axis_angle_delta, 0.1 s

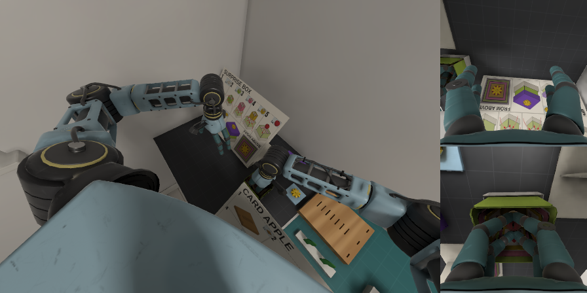R 367 3 58, 0 0 -100, -93 37 0, 0, tips 19 -6 131, 19 5 131, -19 6 131, -19 -5 131. L 395 234 191, 0 0 -100, 34 94 0, 112, tips 19 66 131, 19 -66 131, -19 -66 131, -19 66 131. Base. Camera 113 38 665, 46 28 -84, 52 -86 0

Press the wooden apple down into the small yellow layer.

right position: 0.0 0.0 -0.2; rotation: 0.40 -0.90 -0.17 0.1; thumb: 0.0 0.4 -0.2; index: 0.0 -0.8 -0.4; middle: 0.0 -0.8 -0.4; ring: 0.0 0.8 -0.4
left position: 0.0 0.0 0.0; rotation: 0.99 0.14 -0.03 0.1; thumb: 0.0 0.0 0.0; index: 0.0 0.0 0.0; middle: 0.0 0.0 0.0; ring: 0.0 0.0 0.0
base: 0.0 0.0 0.0
